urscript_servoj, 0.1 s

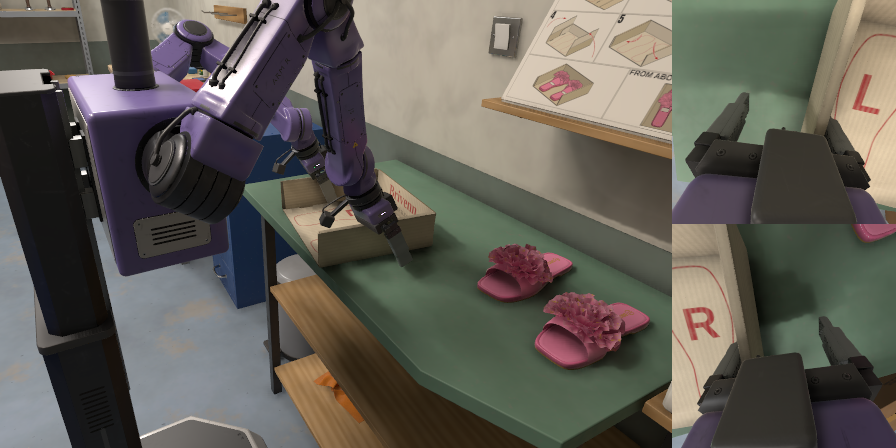R joints 146 -4 22 124 -77 -31 112, 469 -155 857, 40 -18 -90, -13 -98 14, 94. L joints 122 45 42 119 -94 -64 87, 519 215 855, 43 8 -90, -14 -98 -15, 94. Torso joints 699. Base. Camera -77 -839 1335, 46 77 -44, 86 -51 2
servoj([2.5452, -0.0628, 0.3864, 2.1640, -1.3516, -0.5470, 1.9619]) # right
rq_move(0) # right
servoj([2.1342, 0.7937, 0.7253, 2.0851, -1.6442, -1.1206, 1.5104]) # left
rq_move(0) # left
set_torso([0.699])
set_base([0.000, 0.000, 0.0000])

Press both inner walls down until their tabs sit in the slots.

servoj([2.5108, -0.0702, 0.3620, 2.0991, -1.2976, -0.5705, 1.8855]) # right
servoj([2.1133, 0.7703, 0.7333, 2.0147, -1.6347, -1.1081, 1.4624]) # left
set_base([0.000, 0.000, -0.0002])
